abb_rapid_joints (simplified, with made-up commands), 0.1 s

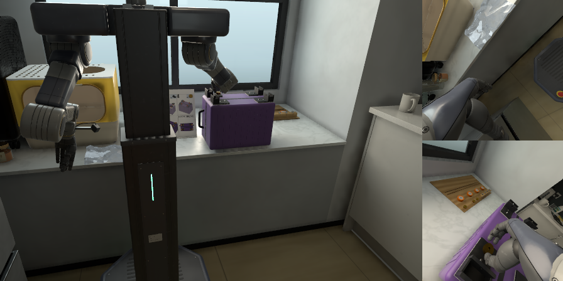R joints 38 61 -52 57 7 -95 81, 599 -458 968, 3 0 -100, 14 -99 0, 27, tips 14 26 124, 24 68 125, 6 68 125, -10 43 56, -22 41 51. L joints -13 -57 17 129 0 -63 -1, 127 305 812, -44 26 -86, -90 -4 44, 96, tips 15 12 123, 21 -106 124, 4 -106 125, -13 -107 122, -28 -104 102. Torso joints 637. Base. Camera -968 47 1392, 87 -26 -41, -27 -96 3
T_ROB_R: MoveAbsJ [38.3,61.3,-51.7,57.2,7.4,-95.5,80.9], v10, fine, tool0;
T_ROB_R: g_MoveTo 26.9;
T_ROB_R: Set_thumb [14.3,26.0,123.6];
T_ROB_R: Set_index [24.0,67.7,125.1];
T_ROB_R: Set_middle [5.5,68.3,124.9];
T_ROB_R: Set_ring [-10.3,43.2,55.9];
T_ROB_R: Set_little [-22.0,41.4,50.7];
T_ROB_L: MoveAbsJ [-13.0,-57.2,17.1,129.1,0.2,-62.9,-1.2], v10, fine, tool0;
T_ROB_L: g_MoveTo 96.0;
T_ROB_L: Set_thumb [15.1,12.1,123.1];
T_ROB_L: Set_index [21.1,-105.7,124.2];
T_ROB_L: Set_middle [4.0,-106.2,125.3];
T_ROB_L: Set_ring [-12.5,-106.9,121.6];
T_ROB_L: Set_little [-28.1,-104.4,102.2];
Set_torso [637.1];
Set_base [0.0,0.0,0.0];

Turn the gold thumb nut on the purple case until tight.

T_ROB_R: MoveAbsJ [47.2,57.8,-55.2,67.4,13.4,-85.1,61.5], v500, fine, tool0;
T_ROB_R: g_MoveTo 26.5;
T_ROB_R: Set_thumb [13.2,25.9,123.7];
T_ROB_R: Set_index [24.1,67.9,125.0];
T_ROB_R: Set_middle [5.5,68.3,124.8];
T_ROB_R: Set_ring [-10.4,43.5,55.9];
T_ROB_R: Set_little [-21.3,40.6,51.2];
T_ROB_L: MoveAbsJ [-13.1,-57.1,17.2,129.1,0.1,-63.0,-1.3], v10, fine, tool0;
Set_base [0.0,0.2,0.0];
